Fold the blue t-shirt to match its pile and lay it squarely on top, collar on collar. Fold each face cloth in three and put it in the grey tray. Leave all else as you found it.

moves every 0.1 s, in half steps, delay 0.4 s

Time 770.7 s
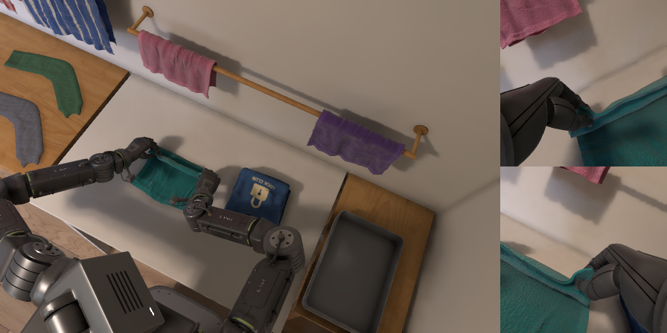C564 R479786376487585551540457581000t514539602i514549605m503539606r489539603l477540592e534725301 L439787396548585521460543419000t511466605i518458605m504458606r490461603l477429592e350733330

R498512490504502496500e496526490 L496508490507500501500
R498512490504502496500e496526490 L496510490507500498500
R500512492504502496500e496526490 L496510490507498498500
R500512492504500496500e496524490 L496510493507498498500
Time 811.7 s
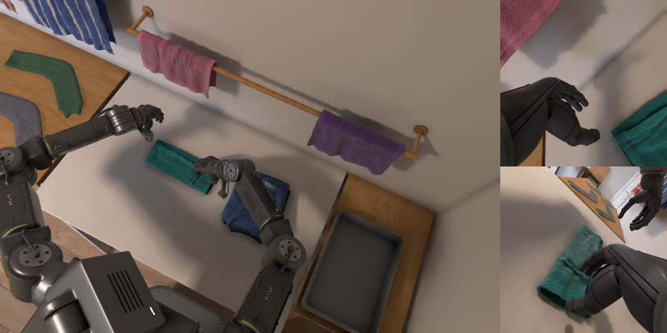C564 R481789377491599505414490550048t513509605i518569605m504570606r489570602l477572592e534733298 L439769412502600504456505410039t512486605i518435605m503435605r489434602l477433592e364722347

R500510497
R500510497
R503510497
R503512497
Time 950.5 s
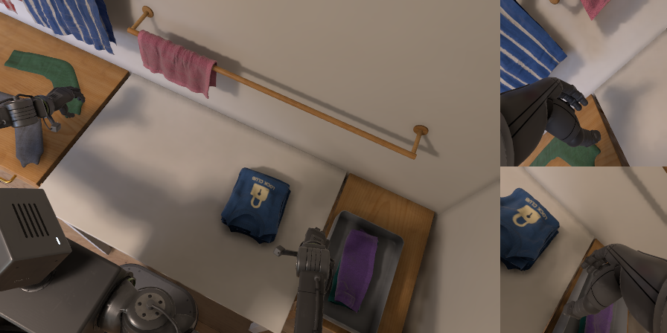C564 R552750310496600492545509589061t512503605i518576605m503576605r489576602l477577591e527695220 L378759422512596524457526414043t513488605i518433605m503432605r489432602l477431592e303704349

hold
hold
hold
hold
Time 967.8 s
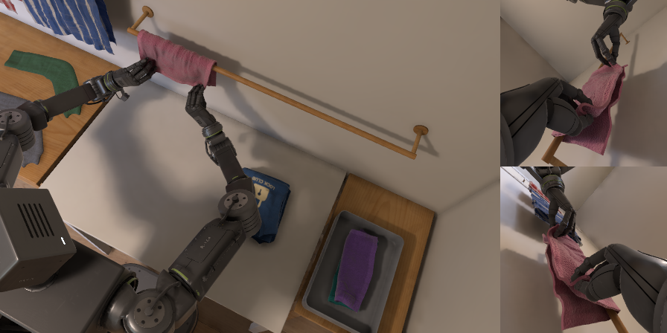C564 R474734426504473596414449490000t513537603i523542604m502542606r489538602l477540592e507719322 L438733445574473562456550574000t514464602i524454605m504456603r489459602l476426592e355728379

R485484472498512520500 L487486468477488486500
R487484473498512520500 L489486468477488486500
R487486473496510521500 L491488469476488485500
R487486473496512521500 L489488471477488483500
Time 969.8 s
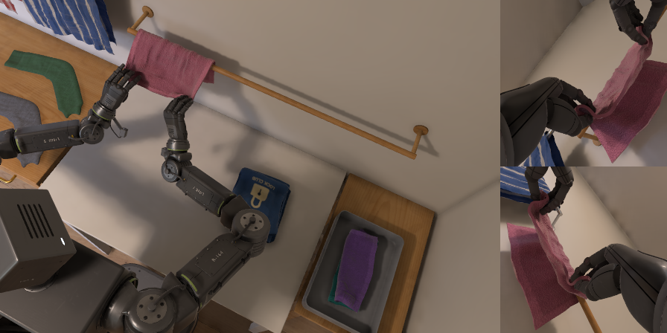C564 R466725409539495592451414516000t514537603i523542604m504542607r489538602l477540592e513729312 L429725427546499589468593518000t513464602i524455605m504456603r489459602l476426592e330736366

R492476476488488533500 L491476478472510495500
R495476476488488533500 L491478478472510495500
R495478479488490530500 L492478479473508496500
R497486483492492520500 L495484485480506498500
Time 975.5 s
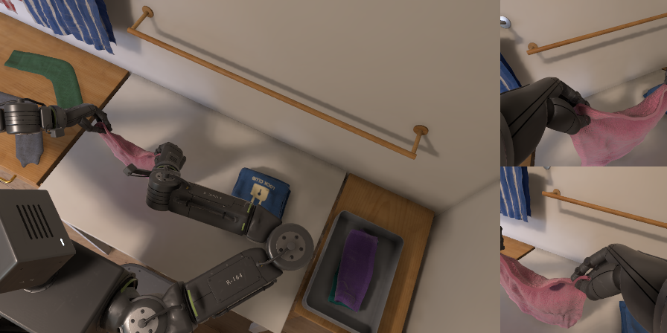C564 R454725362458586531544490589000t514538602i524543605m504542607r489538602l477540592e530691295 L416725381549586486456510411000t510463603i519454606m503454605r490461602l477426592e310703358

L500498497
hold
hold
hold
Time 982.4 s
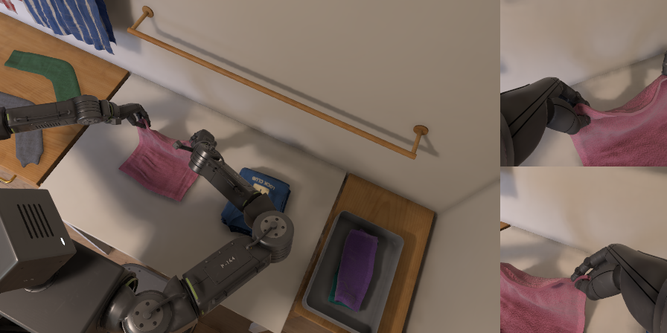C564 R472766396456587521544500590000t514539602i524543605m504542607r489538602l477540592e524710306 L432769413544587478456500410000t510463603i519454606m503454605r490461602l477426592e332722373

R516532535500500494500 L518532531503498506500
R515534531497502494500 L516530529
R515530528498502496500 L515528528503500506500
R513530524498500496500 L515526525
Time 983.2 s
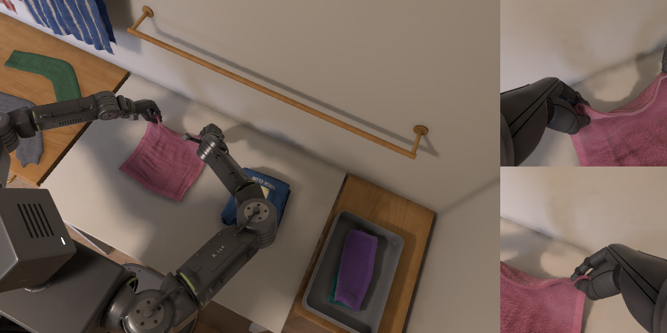C564 R478779409460590519544500590000t514539602i524543605m504543607r489538602l477540592e516714315 L438780424540590480456500410000t510463603i519454606m503454605r490461602l477426592e345728376

R509520517498500496500 L509518514502500504500
R509522514 L509518514
R507520513498500496500 L509516514503500503500
R507518513 L507516513503500503500
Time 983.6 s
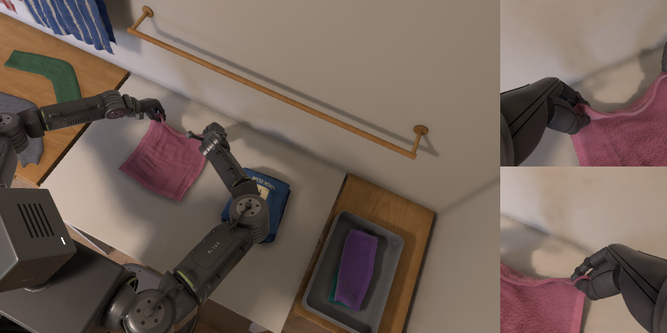C564 R480784413462591518544500590000t514539602i524543605m504543607r489538602l477540592e512717318 L440785429538591482456500410000t510463603i519454606m503454605r490461602l477426592e350729377

R506516511498500496500 L507514510503498503500
R506516508 L504510507503498503500
L503506503
L501502501501500501500
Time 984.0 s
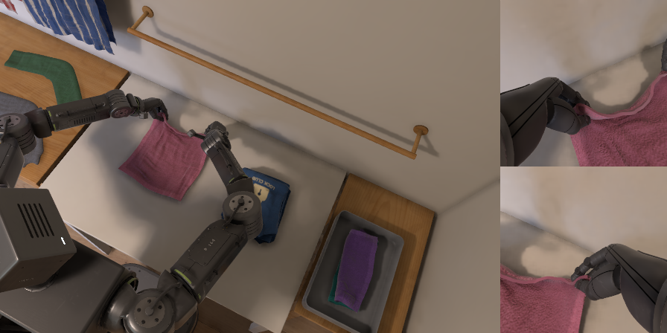C564 R481788416464592517544500590000t514539602i524543605m504543607r489538602l477540592e508719321 L441788432536592482456500410000t510463603i519454606m503454605r490461602l477426592e355731378

R500498497501502499500
hold
hold
R498498496500500500500
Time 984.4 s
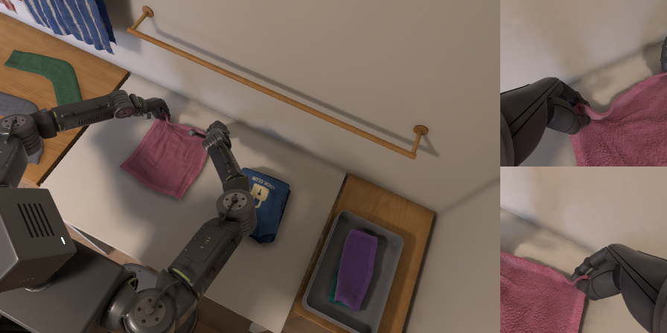C564 R483791419466592516544500590000t514539602i524543605m504543607r489538602l477540592e504721323 L442791434535592483456500410000t510463603i519454606m503454605r490461602l477426592e357732378

hold
hold
R500492494503500497500e501492501 L497490494504500498500
R497484492508500494500e510488498 L497484492508500497500
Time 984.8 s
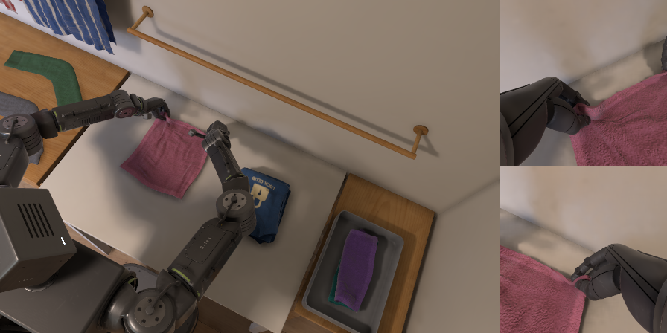C564 R483791419466593517544500590000t514539602i524543605m504543607r489538602l477540592e504721323 L443791434534593484456500410000t510463603i519454606m503454605r490461602l477426592e358732378

R495478487510500493500 L494480489513500495500
R494478483513500493500 L495480487513500495500e479494499
R494480483513500493500 L494480486514500497500
R493484482513500493500 L494482486514500497500
R491486483513498493500 L493486485513502495500
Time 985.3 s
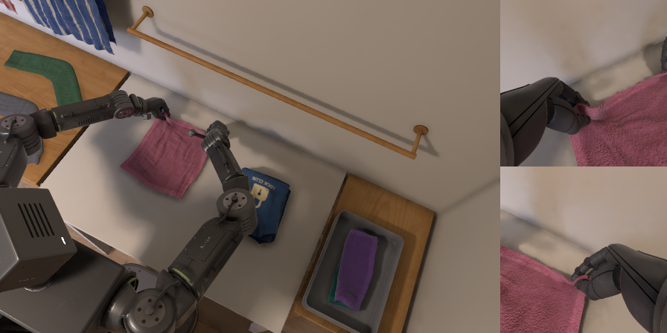C564 R483791419467593518544499590000t514539602i524543605m504543607r489538602l477540592e505720323 L442791434535593485456502410000t510463603i519454606m503454605r490461602l477426592e356732378

R491488480513500493500 L491490483514502494500
R491492478513500493500 L490492482514500494500
R488494475513500493500 L490494479515500495500
R487494471514500491500e515516478 L490496476515500495500
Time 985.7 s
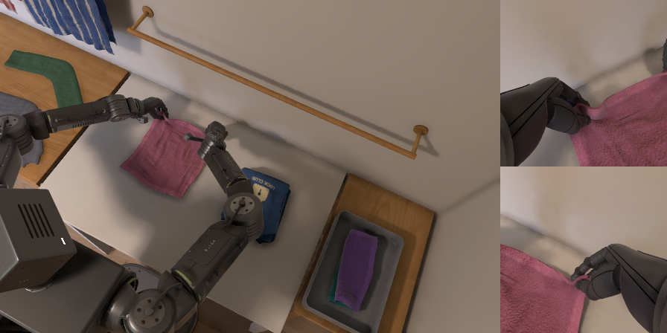C564 R482787417472593525544489589000t514539602i524543605m504543607r489538602l477540592e509719320 L441787433537593493457511411000t510463603i519454606m503454605r490461602l477426592e352731377

R485496469514500491500 L488498475515500495500
R484496465514500491500 L487498473514498494500
R482498464514500491500 L485498472514498494500
R481496462514500491500 L484498471515500495500
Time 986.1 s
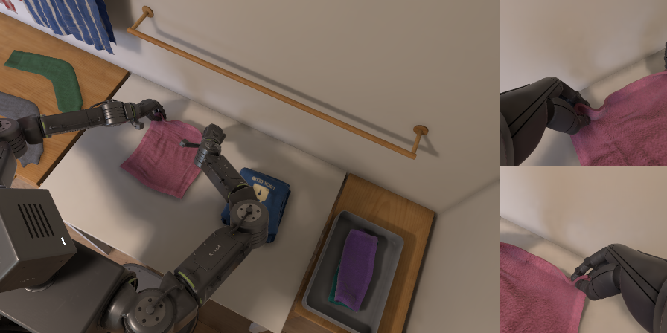C564 R481786414476592531543481588000t514539602i524543605m504543607r489538602l477540592e513722316 L440786431540592500457519412000t510463603i519454606m503454605r490461602l477426592e347733375

R481498462514502491500 L487498471517500494500
R482498464514502491500 L487498471517500494500
R484500465513502493500e505518483 L487498473515498495500
R485500466510500493500 L487498473513500495500
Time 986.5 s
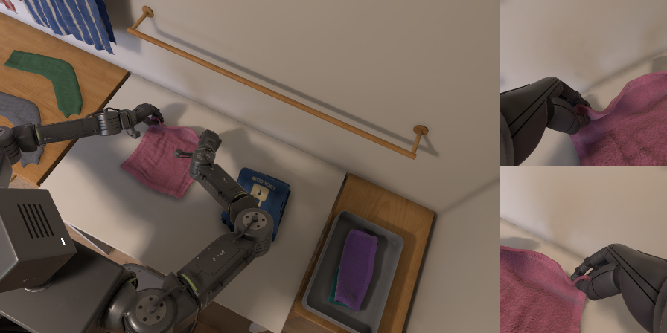C564 R478785408481590540542471586000t514539602i524543605m504543607r489538602l477540592e515726312 L438786426543590509458529414000t510463603i519454606m503454605r490461602l477426592e342738371

R485500469508500494500 L490500476508500497500
R487502471 L490502476506500497500
R487504471506500497500 L490504476506500497500
R487508471506500497500 L490506476507500498500
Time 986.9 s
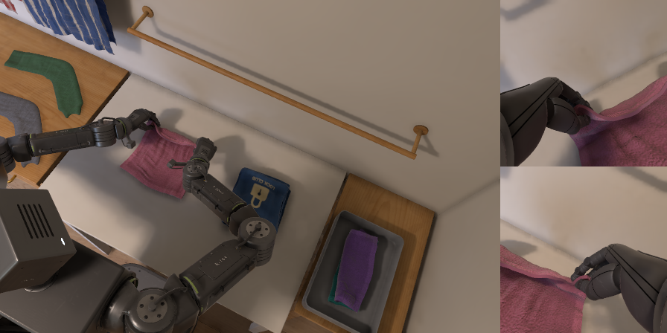C564 R475785402486587547541462583000t514539602i524543605m504543607r489538602l477540592e517730307 L435785422545587518459538417000t510463603i519454606m503454605r490461602l477426592e337742366

R487510471506500497500 L490508476507500498500e490510485
R485512472506500497500 L490510476
R487512473 L491510478506500497500
R487514473504500496500e497512494 L491514478506498497500
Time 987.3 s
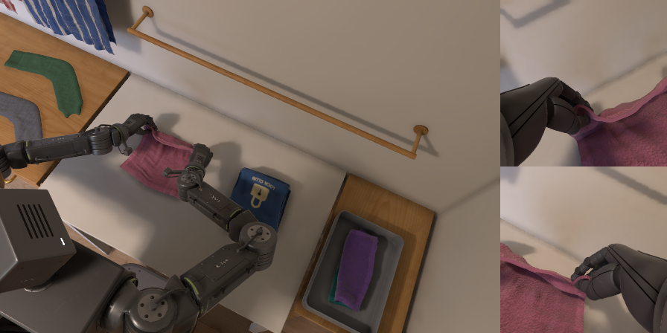C564 R473785398489586550540457581000t514539602i524543605m504543607r489538602l477540592e518732305 L433786418547586522460543419000t510463603i519454606m503454605r490461602l477426592e334745362

R488516472504500496500e497512494 L491514478507498498500
R490516473506500497500 L491514478507500498500
R490516476506500497500 L490514479
R493512482 L493510485504500498500
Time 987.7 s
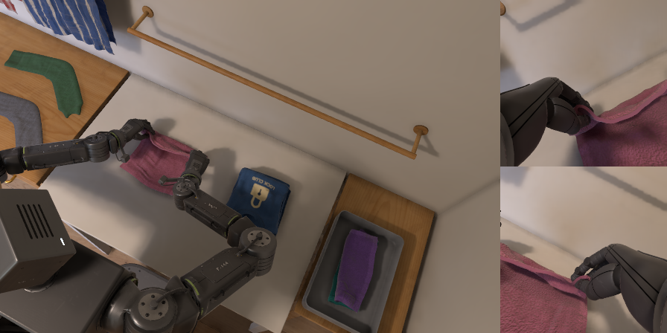C564 R470787393490584553539454580000t514539602i524543605m504543607r489538602l477540592e518735303 L432787415548584525460546420000t510463603i519454606m503454605r490461602l477426592e332746359

hold
hold
hold
hold
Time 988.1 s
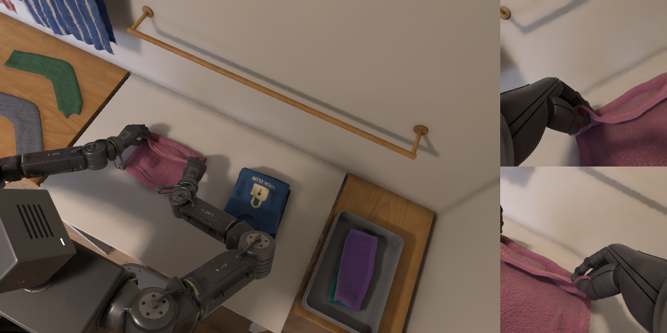C564 R468789389492583555538451579000t514539602i524543605m504543607r489538602l477540592e517737301 L430790412548583528461549422000t510463603i519454606m503454605r490461602l477426592e331749355

hold
hold
L500500500
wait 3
R499498499497502500500t503524486 L500496497497500503500
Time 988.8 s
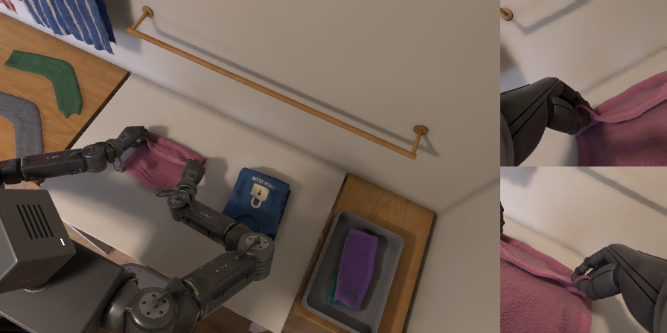C564 R468791388493582556538450578000t514539602i524543605m504543607r489538602l477540592e517738301 L430791410549582529462550422000t510463603i519454606m503454605r490461602l477426592e330750354

R499496499492502500500t502518491i493490495m500490494r500502500l500502500 L500496497494498506500t506481491i497514494m501507497r500498500l500504501
R499496499489502500500t500501499i494501499m499503498r500508500l499508500 L500496497492498509500t504498499i498503498m500499499r500493500l501512501
R499496499487502502500t499494502i495502500r500505499l500506500 L500496497492498509500t503506502i499499499m500498500r499490501l500520500
R499496499489502503500t501486503i499507500m501510499r500511500l500509500 L498496496490498507500t504513502i500493499m500493499r499490501l501513499
R500496497489504503500t501488503i499503500m502504498r500505500l500505500 L498496496490498507500t504509502i500497500m501498500r500495500l500509499
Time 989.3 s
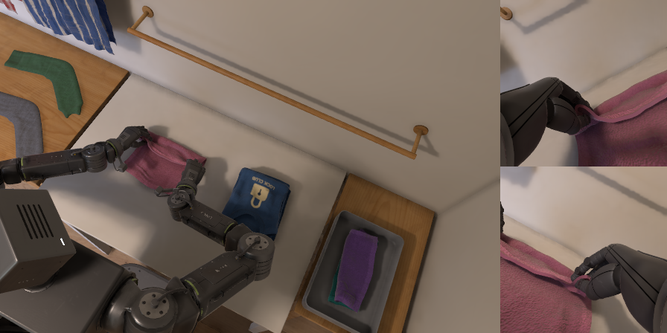C564 R468791388493583556538451578000t514539602i524543605m504543607r489538602l477540592e517738301 L430791411548583529462550422000t510463603i519454606m503454605r490461602l477426592e330750354

R498496496487504502500t501485502i499508500m502508499r500508500l500506500 L498496496490498510500t502510501i500493500m500493500r501493499l500498499
R498498496486502500500t500496500i499505500m502505499r500504500l500504500 L498496496489498512500t500503500i500498500m500498500r501496499l500499499
R500498497483502500500t500495500i498510500m501509499r500508500l500507500 L500496497488498513500t499506500i500493500m500493500r500492500l500494499
R500498497483502500500t500500499i499506500m501505499r500504500l500505500 L498498496488498513500t499501500i500498500m500498500r500498500l500498500
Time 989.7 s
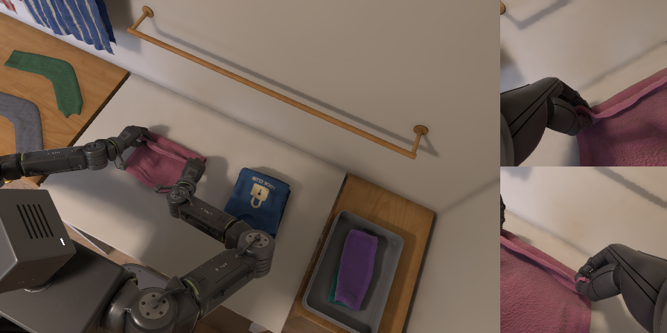C564 R467791388493586550540457581001t512534603i518548605m502548606r489545602l477547592e517737302 L429791410544586525460544419005t512468604i518451605m503451605r489452603l477444593e331748357

R498496496482502502500t500494500i499510499m501509499r500508500l500508500e499478518 L498498496489498514500t500506500i500494500m500494500r500493500l500493500
R498498496483502500500t500497500i499506499m501505499r500504500l500505500 L497498494489500514500t500502500i500499500m500499500r500498500l500498500
R498498496483502500500t500492500i499510499m501509499r500508500l500508500 L498496496489500514500t500507500i500494500m500494500r500493500l500493500
R500500494483502500500t500495500i499506500m500505500r500504500l500505500 L497496494488498513500t500501500i500499500m500499500r500499500l500499500
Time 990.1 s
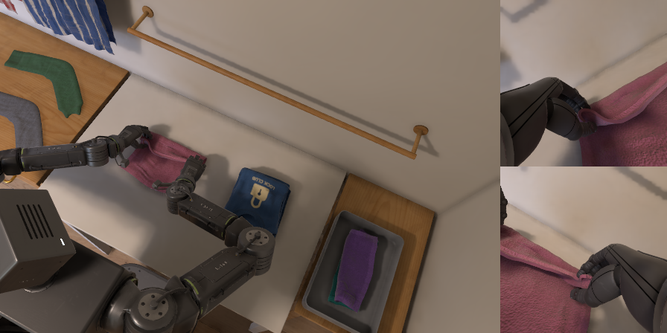C564 R467790387493590543541464584020t513524605i517556605m504557605r489554602l477554592e517735304 L429790410538590520459536416019t513477605i518445605m503445605r490445602l477443592e331745360

R500498494482502502500t500492500i499508500m500507500r500507500l500507500 L497496494488498513500t500506500i500494500m500494500r500494500l500494500e512482520
R498498493483502503500t500495500 L497498494489498512500t500506500i500494500m500494500r500494500l500494500
R498498493487502502500m501502500 Lm500494500
R498498496494500500500i499501500m501499500 L499498499497500506500
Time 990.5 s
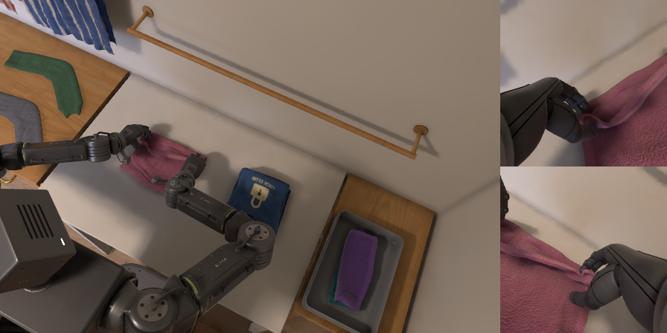C564 R467791387493594533543473586035t513519605i517566604m504566604r489561602l476563592e517732306 L428790409531594514457526414028t512481605i518440605m503440605r490439602l477438592e333742363

Ri499499501m501497501 L500498497
Ri499498501m501496501
Ri499497501m501496501
Rm500496500
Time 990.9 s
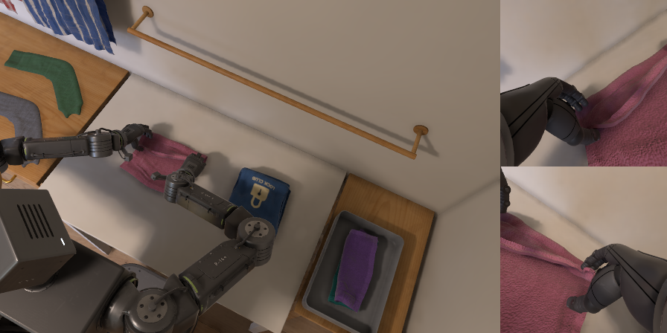C564 R467791386492597524544482588049t512512605i517573604m503573604r489568602l476569592e517730308 L428790409524597508457518412042t512488605i518434605m503433605r490433602l476431592e334740365

Ri499498500m500496500
Rt500502500i500499500r500498500l500499500 Lt500496500i500502500m500502500r500502500l500502500
R500500494496500502500t500507500i500494500m500493500r500492500l500494500 L500496500t500490500i500508500m500508500r500508500l500508500
R497500492490500502500t500510500i501489500m500488500r500490500l500489500 L500494500497498503500t500496499i500503500m500503500r500506500l500506500
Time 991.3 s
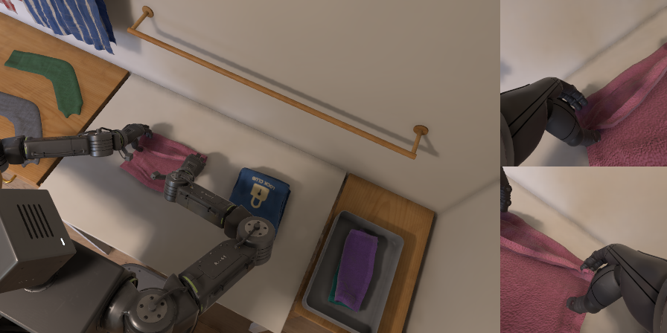C564 R467791385492597523544483588047t512511605i517570605m504571605r489568602l476570592e516730308 L428790408523597507456517412043t512489605i518433605m503432605r489432602l476430592e335740366

R497500489486500500500t500507499i500496499m500498499r500496500l501495500 L500492500t501487497i500506499m500503499r500506500l501506500
R495502487486500500500t500499500m500499500r500501500l501501500 L501492499496500504500t500501500i500499500m500501500r500499500l501499500
R495502487484500502500t500497500 L503492500496500504500i500499500m500501500r500499500
R495502487484500502500t500495500i500503500m501502500r500504500l500504499 L503490500497500506500t500508501i500497500m500498500r500496500l500496500
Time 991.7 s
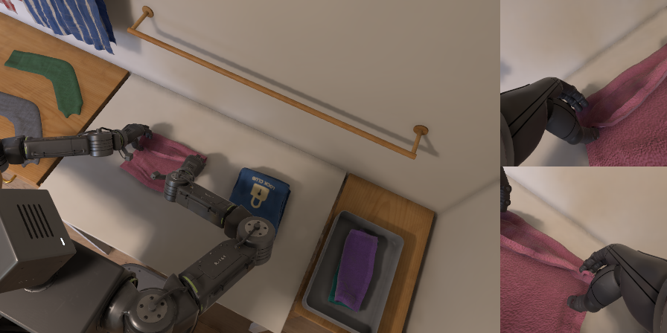C564 R467791385492597522544483588041t513513605i517566606m503567605r489565602l476567592e516730308 L428790409523597507456517412037t512485605i518436605m503435605r489435602l476433592e335740366

R495500487484500502500t500493500i500507501m501506500r500506500l500506499 L503490500497500506500t500508500i500494500m500494500r500494500l500494500
R494500486486500500500i500508500m501507499l500505500 L501490499497500506500i500495500
R493500485489500500500i500506500m501505499 L500490497496500504500t500504500
R493500485t500499500l500501500 L500490497499498504500
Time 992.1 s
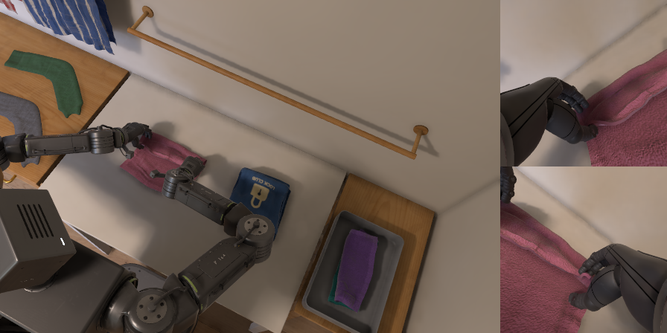C564 R466791383491599514544491589032t512518604i518562605m503562605r489562602l477564592e516728309 L428789409520598505456514411030t512481604i518438605m503438605r489438602l477436592e335739367

R494500483496500499500e499494504 L500490497499498504500
R493500482m500499500 L501490499499500504500
R493500482497502500500i499500500 L500488497499500504500
R493500482497500500500i499499500m500498500 L500490497500500506500
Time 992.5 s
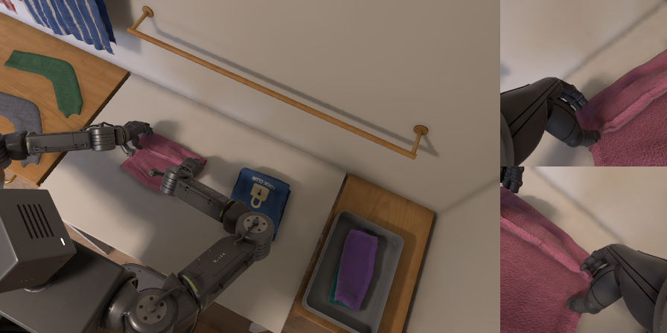C564 R465792381491599505544500590046t512511604i518570605m504570605r489567602l477570592e516727310 L428788409517598503456510411043t512488604i518433605m503432605r489432602l477431592e337738368

R491500480497500500500m500497500 L501488496500500506500
R491500480496500499500i499498500 L500488497500500506500
R491500480m500497500 L498488496499500504500
R490500479i500499501 L498488496499500504500
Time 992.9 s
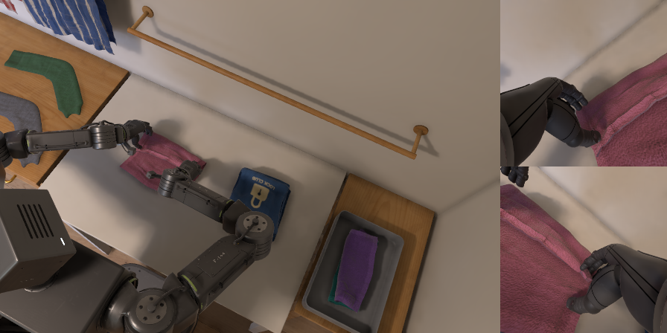C564 R464792378491600503544501590047t512511604i518570605m504571605r489567602l477570592e516727311 L428786409514599502456508410044t512489605i518433605m503432605r489432602l477431592e337737369

R491500478499500499500i500499501e500494503 L500488494499500504500
R491500478e499488507 L500488494500500506500
R493498485497500500500
R497498492m500499501
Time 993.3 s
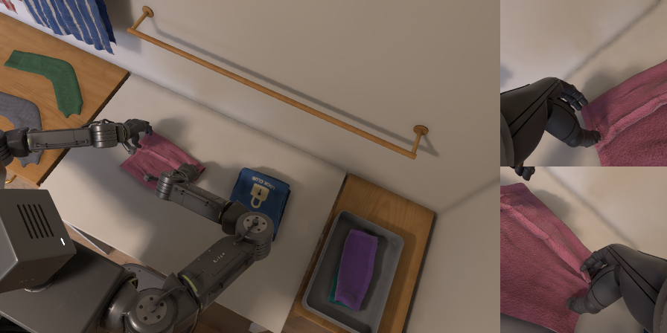C564 R462792375492600501544502590044t512511604i517568605m503568605r489567602l477570592e516727311 L428784409511599502456507410044t512489605i518433605m503432605r489432602l477431592e338737369

hold
Ri500500499
Rm501500500
Rt500499500i500501499m501501499r500502500l500501500
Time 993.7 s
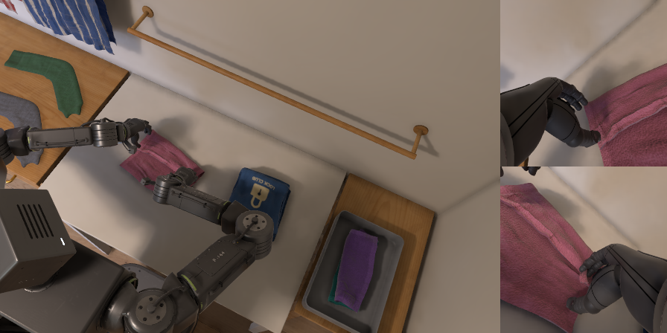C564 R461792372492600500544503590044t512511604i518568606m503567605r489567602l477570592e516726311 L427783408509600502456505410044t512489605i518433605m503432605r489432602l477431592e339736370

R500494497501500499500i500502500m501502499
R501490496503500497500t500498500i499502500m500502500l500502500e502484507
R501486493i499503500m500503500r500502500e502476510
R503484491503500497500t500498500l500502500e502472510
R501482490501498496500t500498500i500503500m501503500r500502500e502470510
R503482491503500494500e502470510
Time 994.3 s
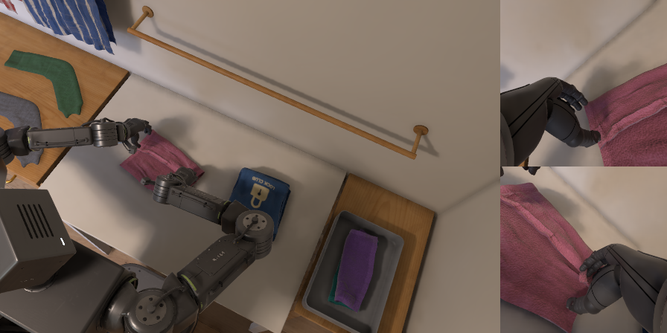C564 R461792372492600500544504590045t512511604i518568605m504568605r489569602l477570592e516726311 L427783408509600502456505410044t512489605i518433605m503432605r489432602l477431592e339736370

R501482490503500494500e499474510
R500480492503500494500i499500500e497474511
R498478490501500493500e496472513
R500478489503500491500e496470513
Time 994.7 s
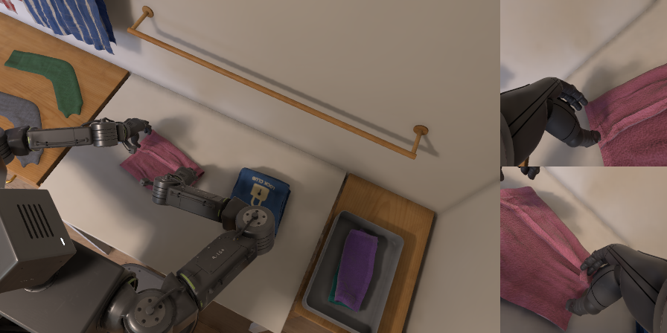C564 R461789371495600502544501590051t512508604i518572605m503572605r489571602l477573592e516721313 L427783408509600502456505410044t512489605i518433605m503432605r489432602l477431592e339736370

R500476489503500491500i499499500m500500499e492470514
R498476487504500493500m500499499e493468513
R500482492503500494500
R500490494i499499500
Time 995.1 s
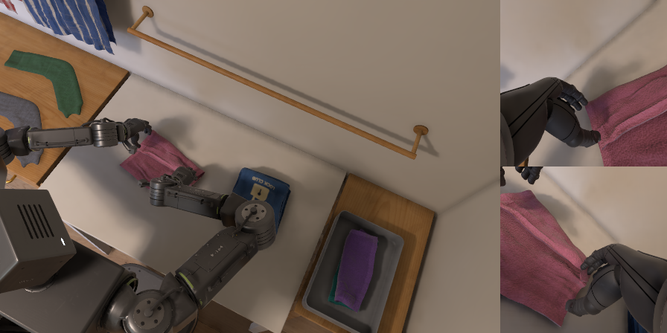C564 R461786370498600503544498590052t512508604i518573605m504572605r489571602l477573592e516717315 L427783408509600502456505410044t512489605i518433605m503432605r489432602l477431592e339736370

hold
Ri500499500m500499500
hold
Ri500499501m500500501
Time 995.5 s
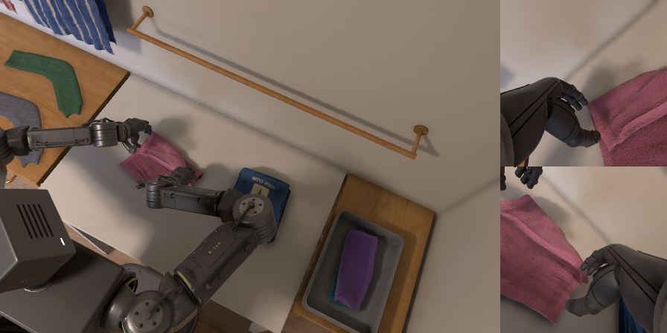C564 R461782368502600505544494590051t512508604i517572605m503572605r489571602l477573592e515711317 L427783408509600502456505410044t512489605i518433605m503432605r489432602l477431592e339736370

R500500497
R497506494i500499500e496498504 L506494494500514500500
R496512493501502499500e490496510 L513492493501528501500
R496516490504504498500m501500500e486502512 L518490490503540503500
R496518490504506498500e486504512 L520492488503544503500
R495520487e486502512 L521492487503546503500
R494518489503504497500e481496517 L521494487503546503500
